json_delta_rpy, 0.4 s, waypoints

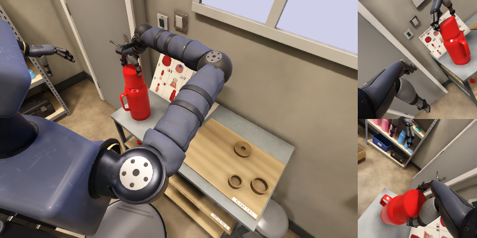R 577 28 307, 0 0 -100, 49 87 0, 83, tips 14 -1 124, 24 96 125, 7 97 125, -10 42 56, -22 41 51. L 528 361 292, 21 -15 -97, -79 55 -26, 96, tips 15 12 123, 21 -106 124, 4 -106 125, -13 -107 122, -28 -104 102. Camera -62 -322 817, 62 12 -78, 23 -97 3

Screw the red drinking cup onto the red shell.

{"right": {"position": {"x": -0.9, "y": -0.2, "z": -6.6}, "rotation": {"roll": -0.2, "pitch": 0.5, "yaw": -44.6}, "grip": 0.71, "thumb": {"thumb_x": 4.0, "thumb_y": 27.0, "thumb_z": 0.0}, "index": {"index_x": -1.5, "index_y": -13.9, "index_z": 1.1}, "middle": {"middle_x": -0.5, "middle_y": -14.2, "middle_z": -0.9}, "ring": {"ring_x": -1.0, "ring_y": 1.0, "ring_z": 0.0}, "little": {"little_x": 0.3, "little_y": 0.0, "little_z": 0.0}}, "left": {"position": {"x": 1.5, "y": 0.4, "z": -0.6}}}
